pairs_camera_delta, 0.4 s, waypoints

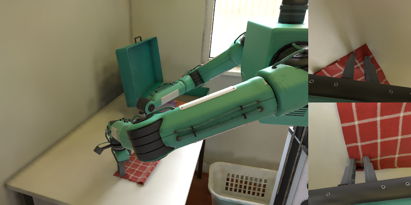R -41 206 1212, 0 92 39, -32 37 -87, 18. L -141 295 1004, 0 92 39, -41 -36 84, 19. Base. Camera 1443, 1 -92 -40

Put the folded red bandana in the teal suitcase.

R: position x=-1 y=-10 z=-4 | L: position x=-2 y=-10 z=-4
